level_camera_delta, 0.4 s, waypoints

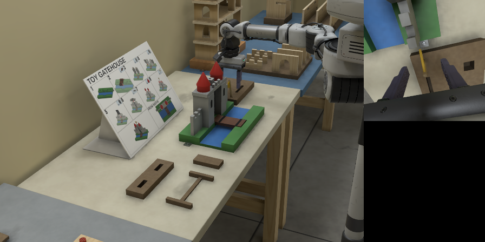R 164 753 1803, 0 100 0, -89 0 45, 62. Base. Camera 839, -2 45 89, 100 4 0

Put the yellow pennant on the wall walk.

R498500501500499501438 B500501500
